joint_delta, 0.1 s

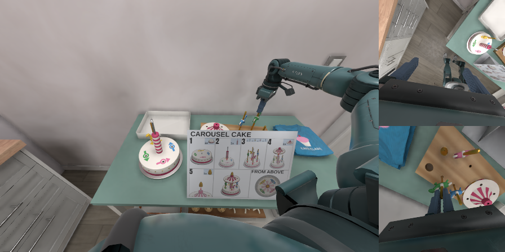R joints 107 65 -118 57 -77 84 -32, 480 -576 191, -1 1 -100, -37 93 1, 7. L joints -30 147 49 62 132 -112 18, 458 315 538, 0 0 -100, 0 -100 0, 110. Torso joints 461. Base. Head -22 41. Camera 108 -32 557, 70 -28 -66, -37 -93 0

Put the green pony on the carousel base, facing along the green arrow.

R550495502492491553498499 L500499500501500501500500 B500500500
